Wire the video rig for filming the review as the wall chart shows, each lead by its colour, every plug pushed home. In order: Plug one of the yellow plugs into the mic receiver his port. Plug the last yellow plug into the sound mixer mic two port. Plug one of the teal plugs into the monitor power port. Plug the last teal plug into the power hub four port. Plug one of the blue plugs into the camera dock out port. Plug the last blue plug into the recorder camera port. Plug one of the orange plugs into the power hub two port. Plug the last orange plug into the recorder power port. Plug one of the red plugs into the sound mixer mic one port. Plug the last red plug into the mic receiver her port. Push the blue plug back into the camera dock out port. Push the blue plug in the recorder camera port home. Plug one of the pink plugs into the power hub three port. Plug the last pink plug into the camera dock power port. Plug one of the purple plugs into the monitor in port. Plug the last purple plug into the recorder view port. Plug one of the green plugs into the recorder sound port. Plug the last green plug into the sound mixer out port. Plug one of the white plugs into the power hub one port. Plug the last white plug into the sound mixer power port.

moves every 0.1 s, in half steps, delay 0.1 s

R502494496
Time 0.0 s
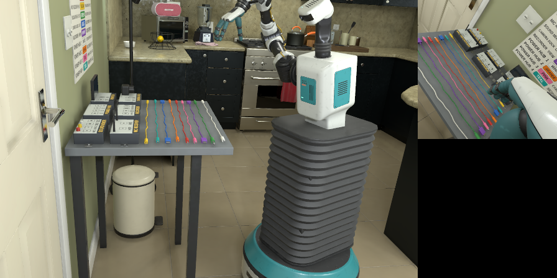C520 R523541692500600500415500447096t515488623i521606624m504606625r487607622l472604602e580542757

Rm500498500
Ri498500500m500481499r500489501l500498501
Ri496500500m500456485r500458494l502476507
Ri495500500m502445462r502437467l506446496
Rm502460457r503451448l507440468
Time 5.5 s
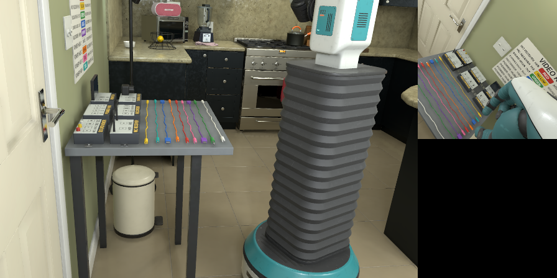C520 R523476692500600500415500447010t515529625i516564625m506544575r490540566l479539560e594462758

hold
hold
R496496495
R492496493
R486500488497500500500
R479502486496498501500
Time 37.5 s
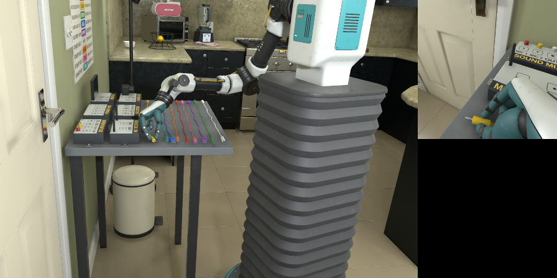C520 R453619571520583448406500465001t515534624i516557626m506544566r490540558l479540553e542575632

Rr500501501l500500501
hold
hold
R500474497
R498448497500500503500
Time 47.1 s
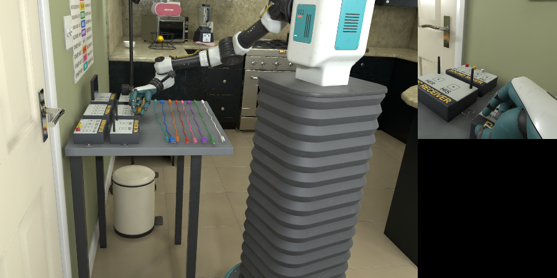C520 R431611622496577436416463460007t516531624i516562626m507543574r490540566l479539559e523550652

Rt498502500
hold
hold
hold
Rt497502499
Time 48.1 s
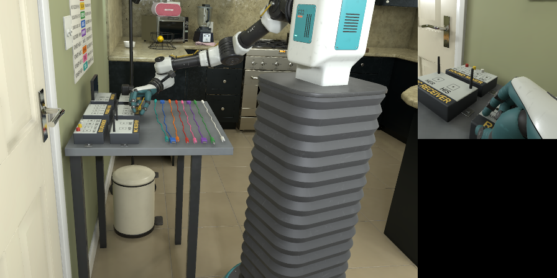C520 R432611622496577436416463460007t516531624i516562626m507543574r490540566l479539559e523550652

hold
hold
Rt497502500
hold
Rt497502499
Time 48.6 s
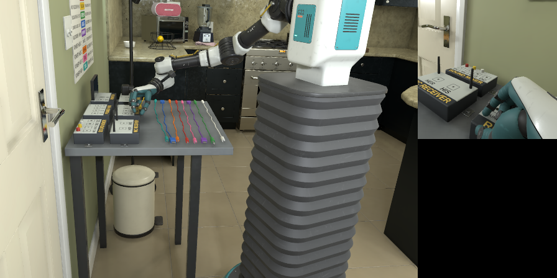C520 R432611622496577436416463460007t515531625i516562626m507543574r490540566l479539559e523550652

hold
Rt499502500i501494500
Rt499500500
R502496499i501494500
Rt499500500i500494500
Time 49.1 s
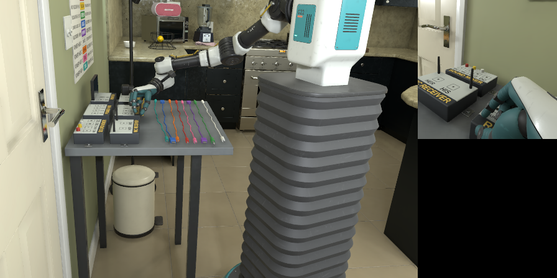C520 R432611622496577436416463460005t516531625i516558626m507543574r490540566l479539559e523550652

Ri500494500
Rt500506499i501495498
Rt501515495i502489494m500500497r500501498l500500498
Rt502524491i504482490r500500497l500500497
R500496497t502526489i504482490m500500497r500500497l501500497
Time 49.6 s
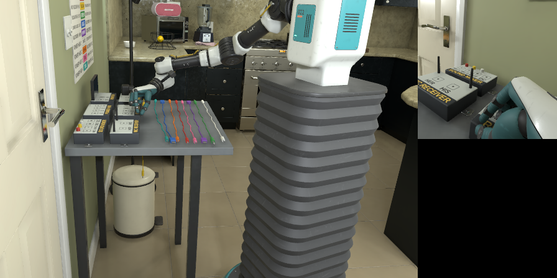C520 R432612623496577436416463460000t516533624i517548623m507543574r490540565l479539559e523550652

Rt501521492i503486493m500500497r500500497l501501497
Rt500511496i501495497m500500497r500500497
Rt498500501i499506503m500500504r500500504l500500504
Rt498501501
hold
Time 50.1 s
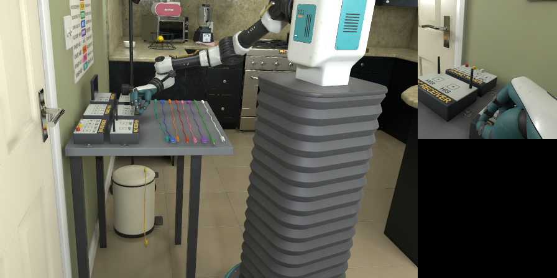C520 R432611623496577436416463460000t517537623i517548623m507543570r491540562l479540556e523549652

Rt498502500
Rt498503500
Rt498504500
Rt498502499i500499499
Rt499511495i502488495m500500498r500501498l500500498
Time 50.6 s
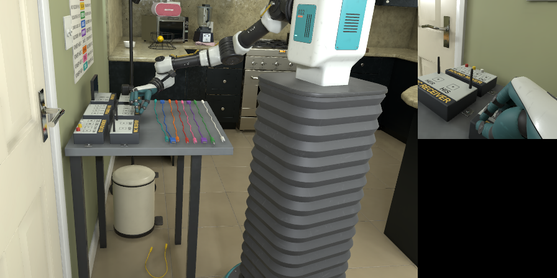C520 R432611623496577436416463460000t517538625i517552625m507543574r491540566l479539560e523549652

Rt500521490i504479490m500500497r500500497l500500497
Rt501526488i505477488m500500497
R498496494t500519492i503485493m500500497r499500497l501500497
R498492494t499510496i501494497m500500497r500500497
R498490494t498501499i500503501m500500497r500500497l501501498
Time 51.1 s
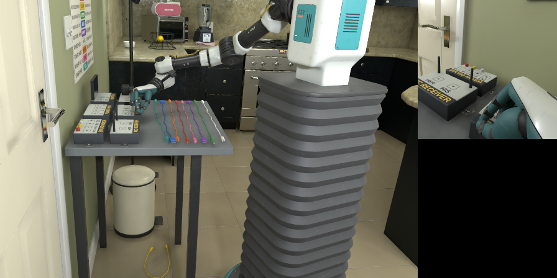C520 R432611623496577436416463460000t517538624i517548624m507543570r490540562l479539556e523549652

R499488496m500500497r500500497l500500498
Rt499504498i501500500m500500497r500501498l500501498
Rt500516494i502489495m500501499
Rt502525489i504479489m500501499r499501499l500501499
Rt502522491i503482491m500501498r499501498l500501498
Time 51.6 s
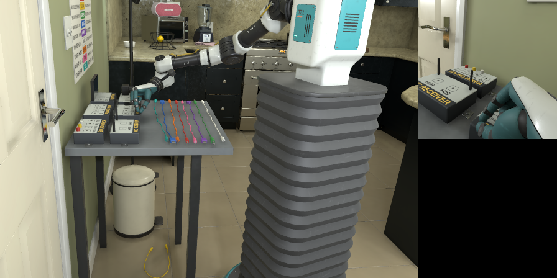C520 R431610623496577436416463460000t516538623i518549624m507544566r491541559l479541553e523549653

R503496498t501514494i502488494m500500497
R503484500498498501500t502508496i502494497m500499500r500500499l500499500
R502470506498496501500t500496500i499508501m500499505r500498503l501498503
R503454510500494500500t500485501i497519502m500501507r500499506l501498506
R503442510499492498500t499483502i497520502m500500506l500499504
